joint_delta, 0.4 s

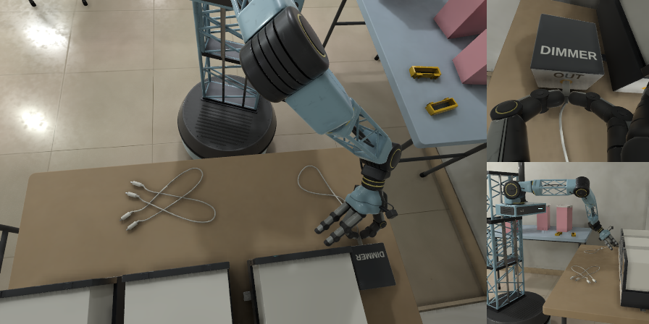R joints -21 84 46 90 44 -65 26, 667 585 47, 73 14 -67, 31 -94 13, 5, tips 0 -17 158, 30 125 156, 0 11 161, -30 125 157. Torso joints 640. Camera 858 191 883, -38 -2 -92, -22 97 7

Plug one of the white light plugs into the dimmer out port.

R500500500502500499502503t500497500i500501499m500502500r500500500
